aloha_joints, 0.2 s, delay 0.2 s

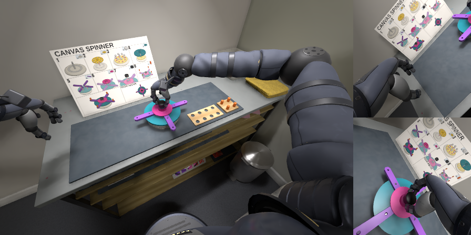R joints 102 41 -105 100 85 -46 22, 582 -105 957, 0 0 -100, 76 65 0, 29, tips 14 23 124, 23 67 126, 6 68 126, -11 43 56, -22 42 51. L joints 105 70 -90 125 74 -74 50, 489 261 1035, 0 0 -100, -99 12 0, 49, tips 15 -15 125, 24 -79 125, 7 -79 126, -10 -41 66, -21 -39 59. Torso joints 646. Base. Camera 125 -25 1356, 64 -22 -74, -32 -95 0
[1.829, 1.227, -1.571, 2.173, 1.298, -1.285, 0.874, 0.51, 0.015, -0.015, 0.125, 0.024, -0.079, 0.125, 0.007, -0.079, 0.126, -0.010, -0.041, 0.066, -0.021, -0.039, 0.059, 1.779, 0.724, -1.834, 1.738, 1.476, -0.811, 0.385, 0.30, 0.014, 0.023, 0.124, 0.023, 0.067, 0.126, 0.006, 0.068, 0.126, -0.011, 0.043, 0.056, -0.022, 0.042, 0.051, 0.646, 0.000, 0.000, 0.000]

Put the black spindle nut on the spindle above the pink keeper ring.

[1.829, 1.226, -1.571, 2.173, 1.298, -1.286, 0.875, 0.51, 0.015, -0.015, 0.125, 0.024, -0.078, 0.125, 0.006, -0.079, 0.126, -0.010, -0.041, 0.066, -0.021, -0.040, 0.059, 1.772, 0.725, -1.836, 1.738, 1.468, -0.806, 0.386, 0.15, 0.015, 0.036, 0.121, 0.022, 0.060, 0.124, 0.006, 0.061, 0.123, -0.011, 0.043, 0.055, -0.021, 0.041, 0.052, 0.646, 0.000, 0.000, 0.000]
